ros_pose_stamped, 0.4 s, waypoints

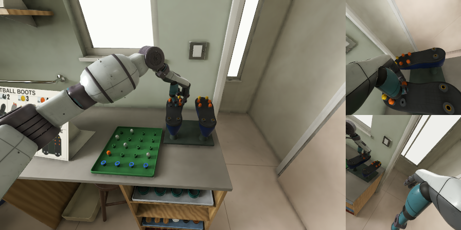R 468 -433 469, 0 0 -100, 100 0 0, 119, tips 21 -14 152, 30 130 154, 6 130 155. L 824 2 171, 1 -1 -100, -48 88 -1, 1, tips 22 -44 153, 25 -74 155, 9 -56 79. Base. Head 3 36. Camera 243 5 514, 81 4 -59, 5 -100 0
right_pose: {position: {x: 0.4684, y: -0.4329, z: 0.4694}, orientation: {x: 0.707, y: 0.707, z: 0.000, w: 0.002}}
right_gripper: {position: 0.1190}
right_thumb: {thumb_x: 0.0213, thumb_y: -0.0136, thumb_z: 0.1519}
right_index: {index_x: 0.0299, index_y: 0.1296, index_z: 0.1536}
right_middle: {middle_x: 0.0057, middle_y: 0.1303, middle_z: 0.1545}
left_pose: {position: {x: 0.8240, y: 0.0024, z: 0.1705}, orientation: {x: -0.246, y: 0.969, z: -0.007, w: 0.001}}
left_gripper: {position: 0.0009}
left_thumb: {thumb_x: 0.0219, thumb_y: -0.0438, thumb_z: 0.1529}
left_index: {index_x: 0.0247, index_y: -0.0743, index_z: 0.1547}
left_middle: {middle_x: 0.0089, middle_y: -0.0560, middle_z: 0.0788}
base: {forward: 0.0000, left: 0.0000, turn_left: 0.000}
head: {pan: 0.053, tilt: 0.628}

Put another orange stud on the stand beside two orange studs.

right_pose: {position: {x: 0.4688, y: -0.4329, z: 0.4693}, orientation: {x: 0.707, y: 0.707, z: 0.000, w: 0.002}}
right_thumb: {thumb_x: 0.0212, thumb_y: -0.0135, thumb_z: 0.1519}
right_index: {index_x: 0.0300, index_y: 0.1295, index_z: 0.1536}
left_pose: {position: {x: 0.8240, y: 0.0034, z: 0.1685}, orientation: {x: -0.246, y: 0.969, z: -0.007, w: 0.001}}
left_gripper: {position: 0.0032}
left_thumb: {thumb_x: 0.0219, thumb_y: -0.0429, thumb_z: 0.1529}
left_index: {index_x: 0.0247, index_y: -0.0753, index_z: 0.1547}
left_middle: {middle_x: 0.0089, middle_y: -0.0562, middle_z: 0.0788}
